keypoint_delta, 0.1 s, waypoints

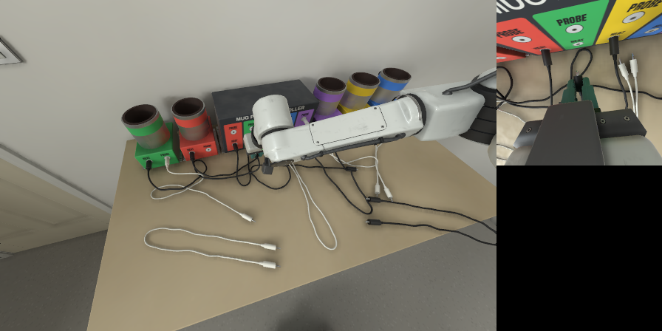R 27 433 362, -11 93 36, 96 0 29, 16. Base. Head -14 54. Camera 497, 0 81 58, 100 0 0

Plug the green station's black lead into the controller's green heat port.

R498515537516499507487499497 B500500500 E499500
